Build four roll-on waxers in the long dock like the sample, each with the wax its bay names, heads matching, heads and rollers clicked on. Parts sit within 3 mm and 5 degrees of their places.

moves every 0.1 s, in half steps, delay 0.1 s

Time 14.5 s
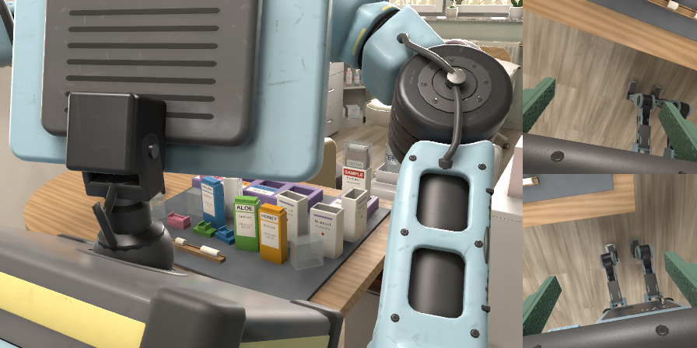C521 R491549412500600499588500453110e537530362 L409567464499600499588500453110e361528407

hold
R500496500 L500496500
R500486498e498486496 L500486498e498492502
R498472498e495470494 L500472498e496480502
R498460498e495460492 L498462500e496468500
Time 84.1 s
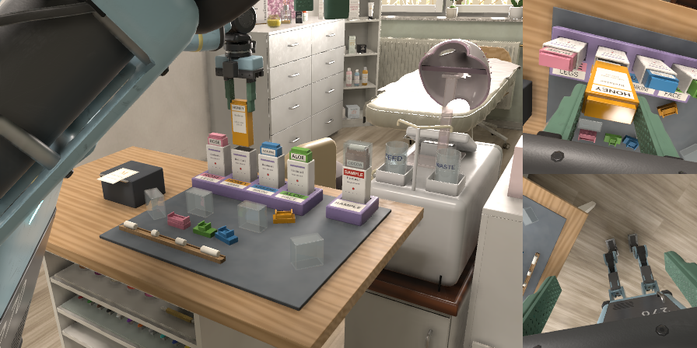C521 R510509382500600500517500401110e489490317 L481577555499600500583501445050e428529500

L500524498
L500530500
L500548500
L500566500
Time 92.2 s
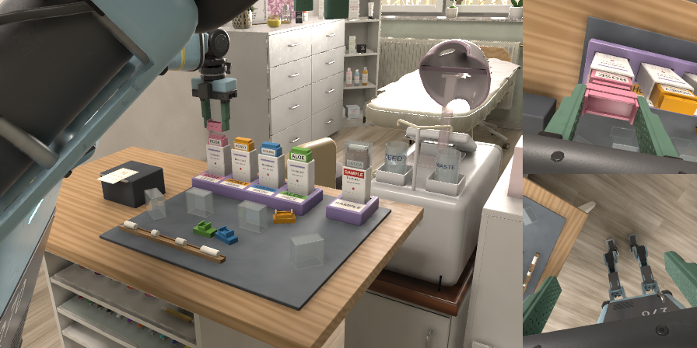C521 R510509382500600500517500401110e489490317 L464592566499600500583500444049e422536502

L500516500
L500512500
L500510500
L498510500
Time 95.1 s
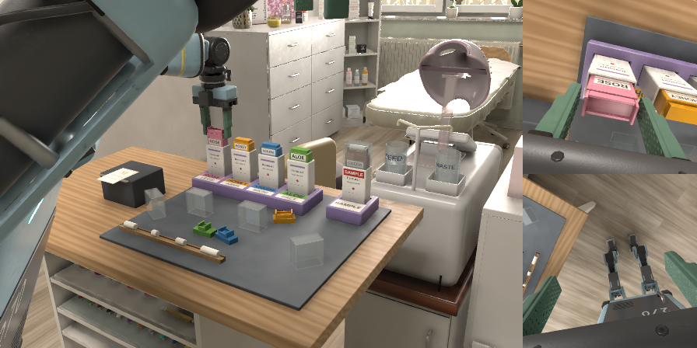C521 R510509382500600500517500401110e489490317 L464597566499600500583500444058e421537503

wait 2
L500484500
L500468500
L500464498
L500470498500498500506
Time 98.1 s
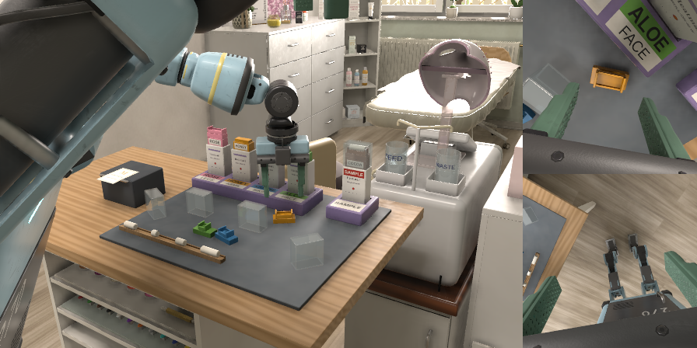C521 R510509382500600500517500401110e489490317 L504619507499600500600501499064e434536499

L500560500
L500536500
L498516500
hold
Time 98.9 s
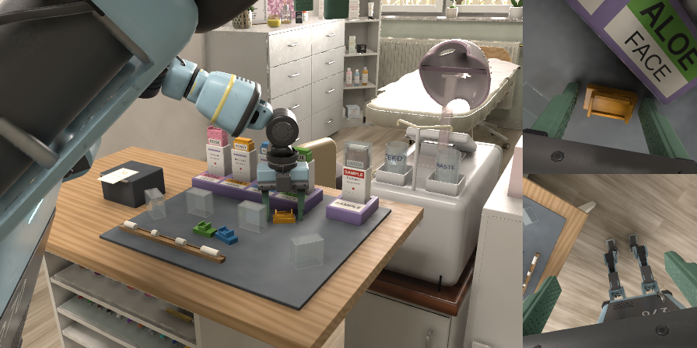C521 R510509382500600500517500401110e489490317 L504630507499600500600501500052e437539499

hold
hold
hold
L500484500
L500464500
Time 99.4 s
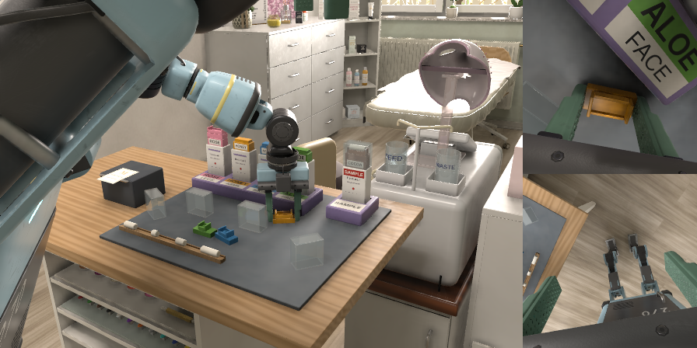C521 R510509382500600500517500401110e489490317 L504629507499600500600501500049e437539499

L498436504500502500500
L495414511500504500500
L486406527500510500500
L478412544500516500500
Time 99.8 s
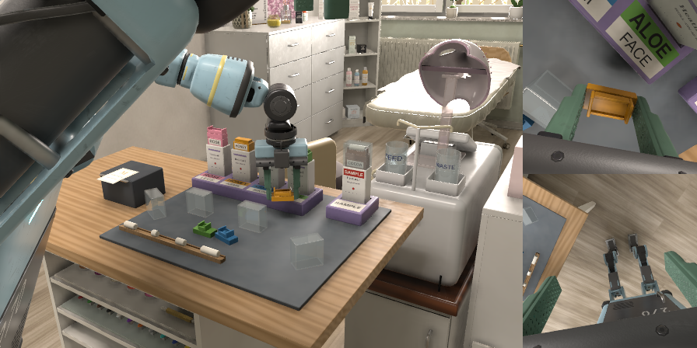C521 R510509382499600500517500401110e489490317 L502611510500600501600500496049e430534500

L473420559500520500500
L468428567500524502500
L465442577500526502500
L461456584500528500500
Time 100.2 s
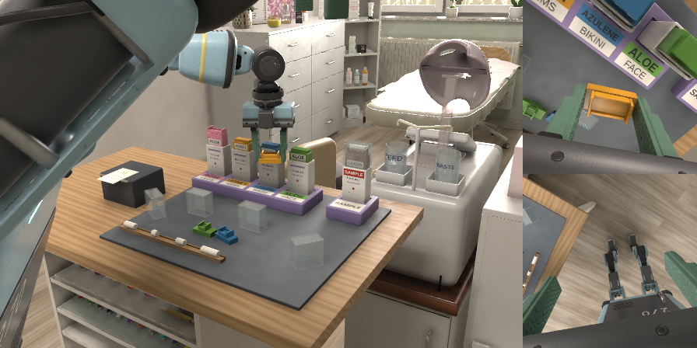C521 R510509382500600500517500401110e489490317 L496597522500600500598500481049e424532502

L458474590500532500500
L456492592502534502500
L456500592502532502500
L460502588502530500500
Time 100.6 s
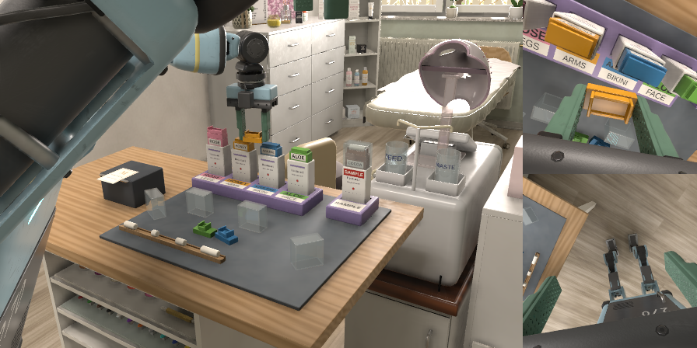C521 R510509382500600500517500401110e489490317 L486592545499600499590500456049e422533502

L470500567502524500500
L482500542502516500500
L494500519
L498500504
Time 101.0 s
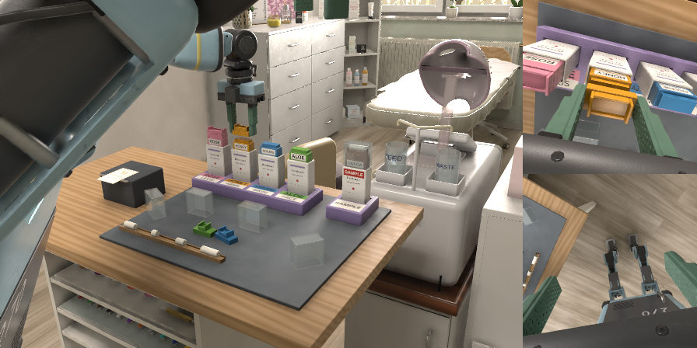C521 R510509382500600500517500401110e489490317 L481592555500600500583500445049e426533501

hold
L500500500
hold
L502508500
L502516500500500502500
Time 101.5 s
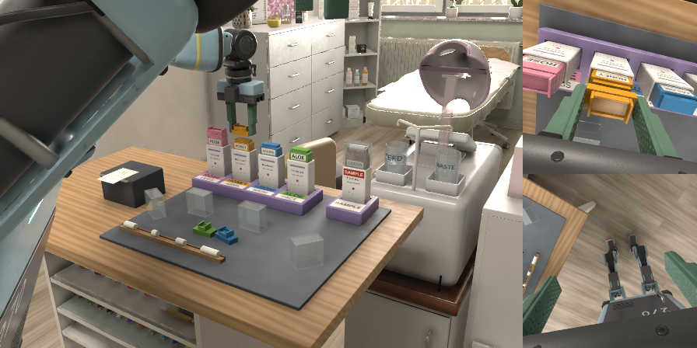C521 R510509382500600500517500401110e489490317 L481592555500600500583500445049e426533501

L500516500
L500512500
L500510500
L500510500
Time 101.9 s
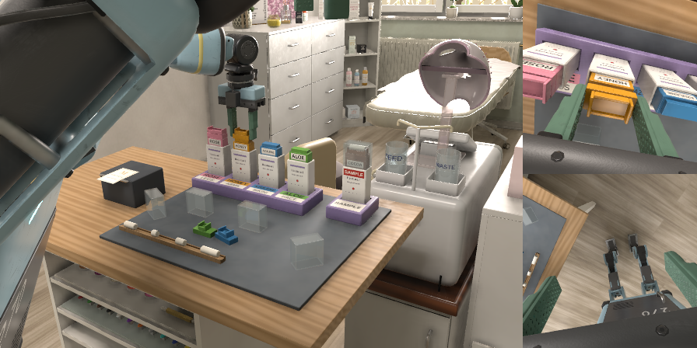C521 R510509382500600500517500401110e489490317 L481595555499600500583501445049e427534501

L500516500
L500524500
L498530502
L498534502
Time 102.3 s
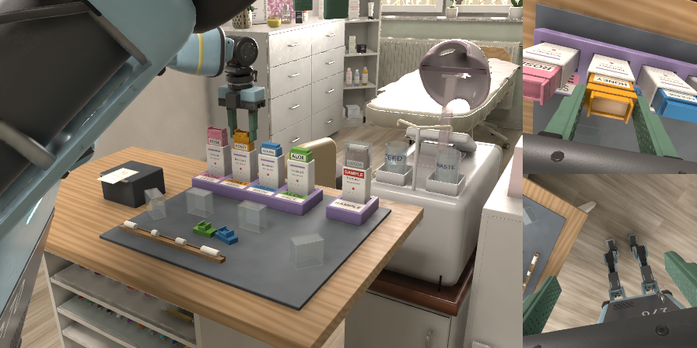C521 R510509382500600500517500401110e489490317 L481596555499600501583501445049e427534501

L498534502
hold
hold
hold
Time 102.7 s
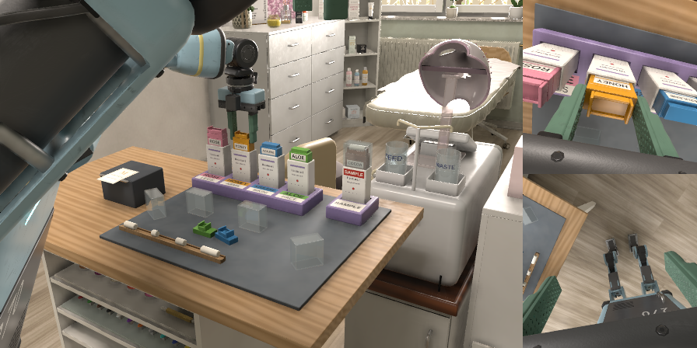C521 R510509381500600500517500401110e489490317 L481597555499600501583501445049e427535501

L498510502
L498496502
L500494502
L500492500
L500494498
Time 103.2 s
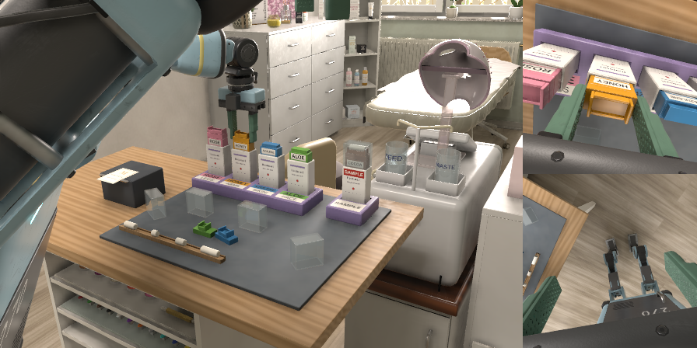C521 R510509382499600499517500401110e489490317 L481597555499600500583501445049e427534501

hold
hold
L500504500
L500506500
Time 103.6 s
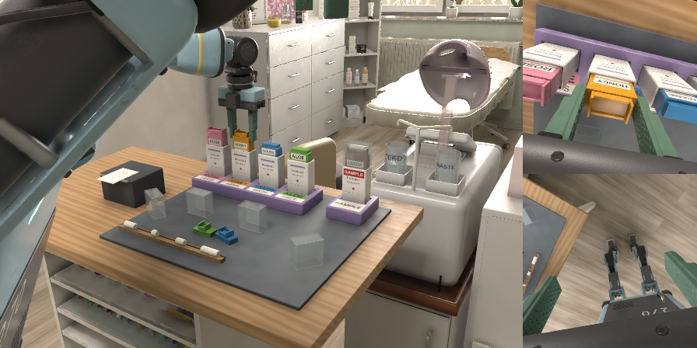C521 R510509382500600500517500401110e489490317 L481596555499600500583501445049e427534501

hold
L502500500500500500510
L502500500500500500509
hold
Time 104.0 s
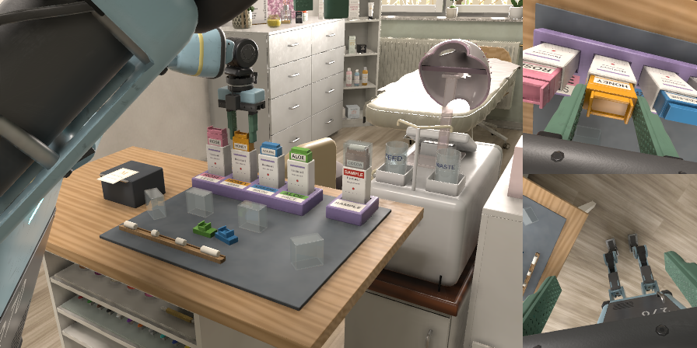C521 R510509382500600500517500401110e489490317 L481597555499600500583501445059e427534501

hold
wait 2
L498484500
L498468498
L500464498
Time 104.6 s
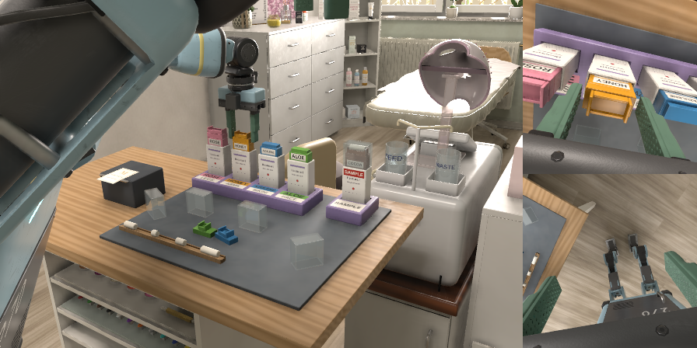C521 R510509382500600500517500401110e489490317 L481596555499600500583501445058e427534501

L499470494500498500480
L497484472500484500500
L493496448500470500500e441514513
L487500425500458500500
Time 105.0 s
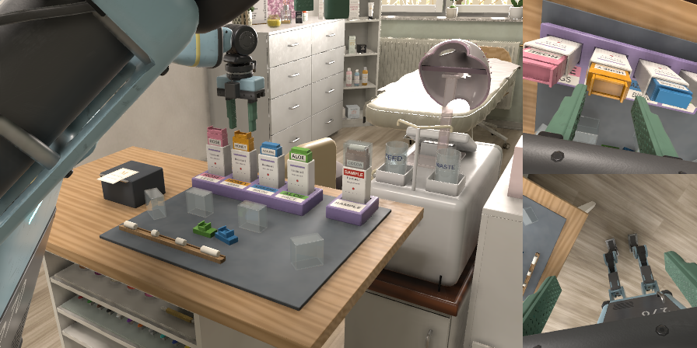C521 R510509382499600500517500401110e489490317 L481589552499600500586501449041e423532502

L486500409500448500500
L487500397498442500500
L486502391498440500500
L486506391498440500500
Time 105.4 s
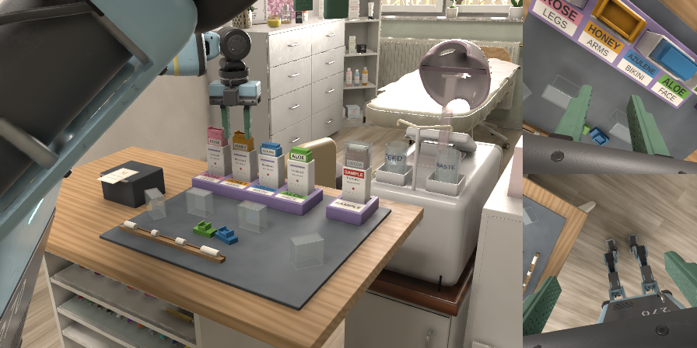C521 R510509382500600500517500401110e489490317 L478589533499600501599501484038e408539504

L484512393498438500500
L485530397498442500500
L487550405498446500500
L488568413496450500500
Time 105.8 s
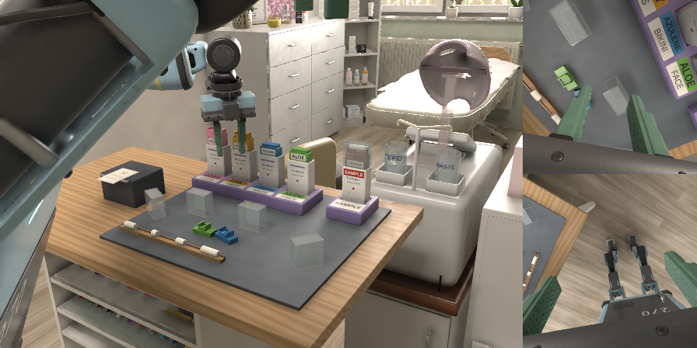C521 R510509382500600500517500401110e489490317 L475594507500600501594500533038e399548503

L489578421496456500500
L490586433498462500500
L493588442498466500500
L495572462498478500500
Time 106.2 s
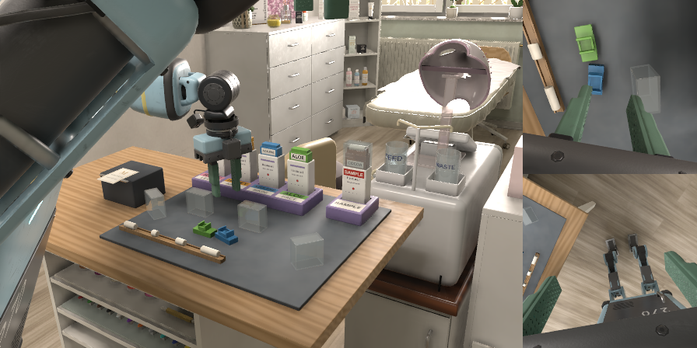C521 R510509382500600500517500401110e489490317 L473609492500600500581500559038e398550503

L497552484500492500500
L500528496500498500500
L500510500
hold
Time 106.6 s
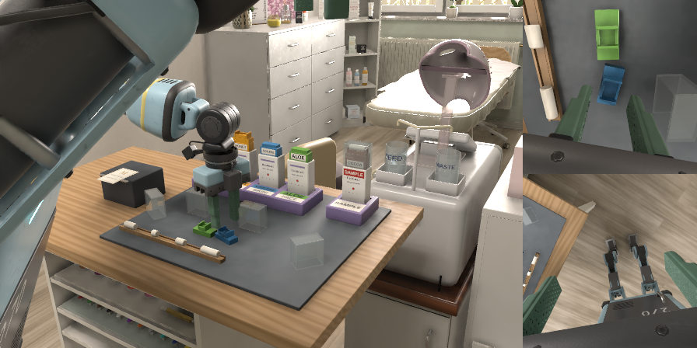C521 R510509382500600500517500401110e489490317 L473621487499600500574500567038e400548503

hold
L500530502
L500558502
L500546500
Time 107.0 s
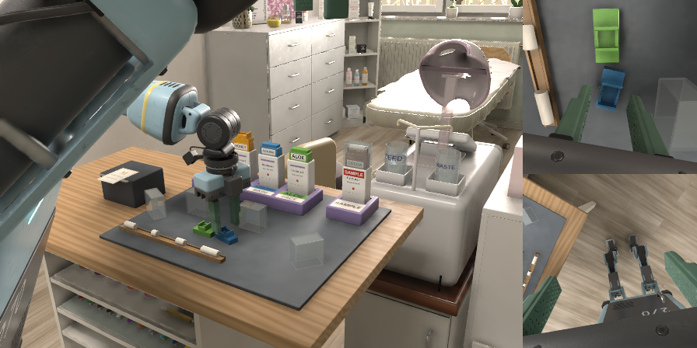C521 R510509382500600500517500401110e489490317 L473627487499600500575501567038e403546504

L502518500
L500504500
hold
L500500500500498500475
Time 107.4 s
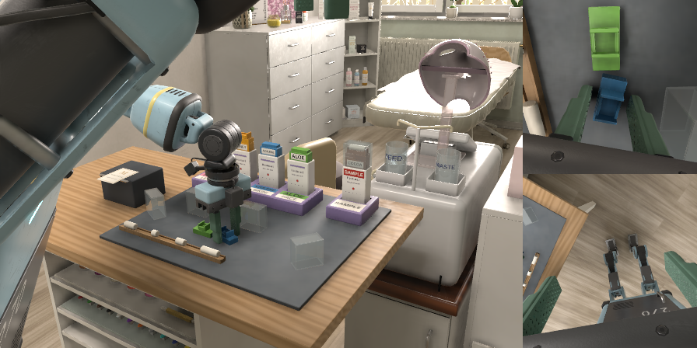C521 R510509382500600500517500401110e489490317 L473630487499600500574501567038e404546504

hold
hold
hold
hold
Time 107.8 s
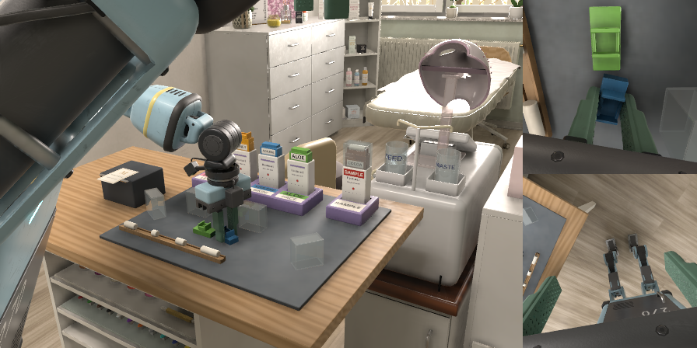C521 R510509382500600500517500401110e489490317 L473630487499600500574501567023e404546504

hold
L500484500
L500464500
L500436500
L500414502
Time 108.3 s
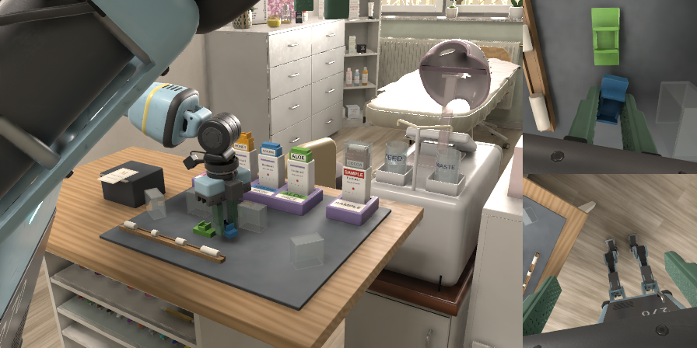C521 R510509382500600500517500401110e489490317 L473622487500600500574500567023e400548503

L507404515
L515406533500496500500
L525416550500492500500
L530428564500492502500
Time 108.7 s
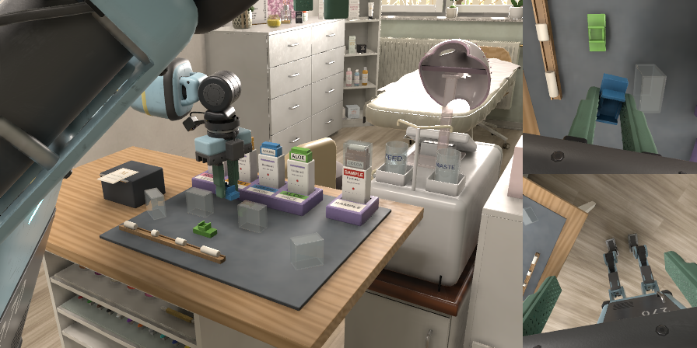C521 R510509382500600500517500401110e489490317 L475604492500600500573500569023e399549503

L535442577500492502500
L540458585500490500500
L544478590502488500500e544460500
L545494594502488500500e554464497
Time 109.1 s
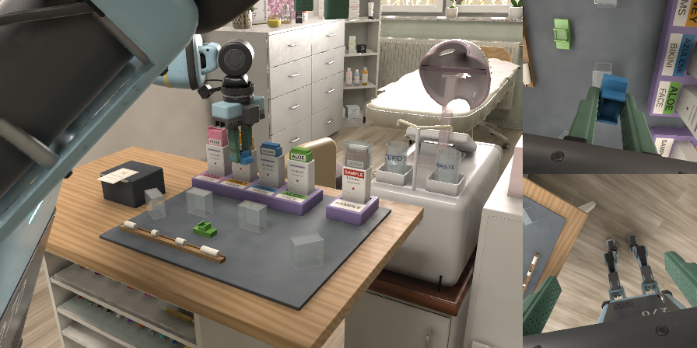C521 R510509382500600500517500401110e489490317 L484592512499600499566501575023e409538504

L545502594502488500500e562464492
L545500594502488498500e571468490
L540504591502490500500
L540502583502490500500
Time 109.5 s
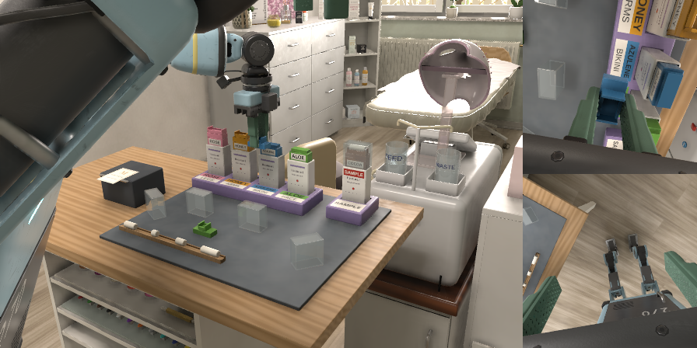C521 R510509382500600500517500401110e489490317 L492592531499600499560501580023e420532502

L532500565502492500500
L520502544502494500500
L510504523
L503502508
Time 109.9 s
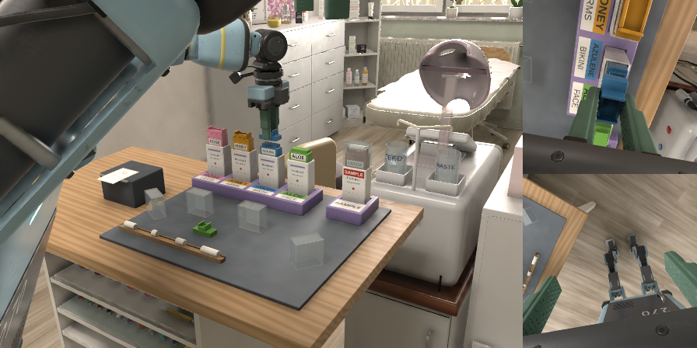C521 R510509382500600500517500401110e489490317 L498592543499600500556501583023e438531497

hold
hold
L500508500
L500514502
